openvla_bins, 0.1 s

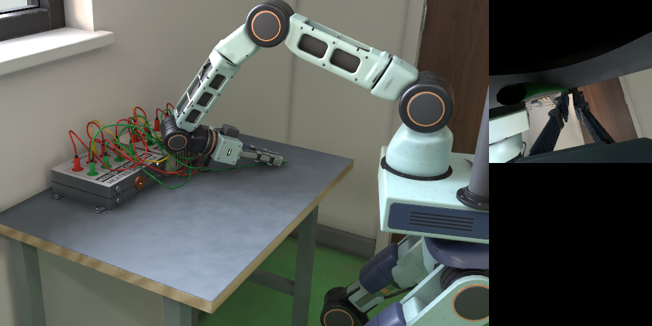R 75 -12 1578, 85 20 48, -38 -38 84, 10. Base. Camera 640, 3 -91 -40

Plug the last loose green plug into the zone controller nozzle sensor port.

125 119 124 127 127 135 10 128 128 128
